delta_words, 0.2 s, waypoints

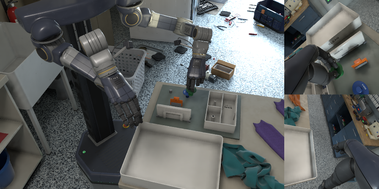R -84 635 606, 0 100 0, 62 0 -78, 96, tips 15 -12 123, 21 106 124, 4 106 125, -13 107 122, -28 104 102. L 174 837 933, 0 100 1, 28 0 96, 5, tips 15 -37 124, 24 -55 125, 5 -59 125, -10 -42 56, -22 -41 51. Base. Camera 970, -4 68 73, 100 6 0

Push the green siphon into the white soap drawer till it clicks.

R right 0 tipaway 0 L right 33 near 38 tipaway 0 close 5t501487495i498507497m500507497r500500500l500500500 B500500500
